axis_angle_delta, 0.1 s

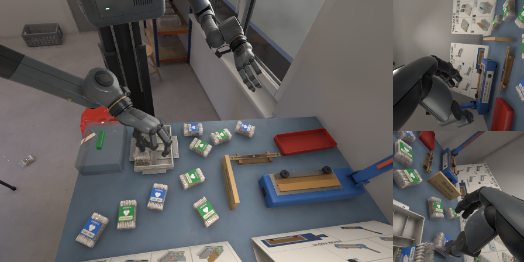R 560 -132 132, 41 -9 -91, 69 69 24, 59, tips 16 9 124, 27 85 125, 6 85 125, -13 40 66. L 526 281 207, 71 34 -62, -62 72 -31, 62, tips 17 -8 124, 27 -86 125, 6 -86 125, -13 -40 67. Camera 869 -224 617, -49 39 -78, 53 84 8

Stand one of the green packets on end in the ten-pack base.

right position: 1.4 0.7 -0.3; rotation: 0.67 0.38 -0.64 9.4; thumb: 0.0 0.0 0.0; index: 0.0 0.0 0.0; middle: 0.0 0.0 0.0; ring: 0.0 0.0 0.0
left position: 0.3 0.2 -0.5; rotation: -0.81 0.54 0.22 9.2; gripper: 6.2; thumb: 0.0 0.0 0.0; index: 0.0 -0.1 0.0; middle: 0.0 0.0 0.0; ring: 0.0 0.0 0.0
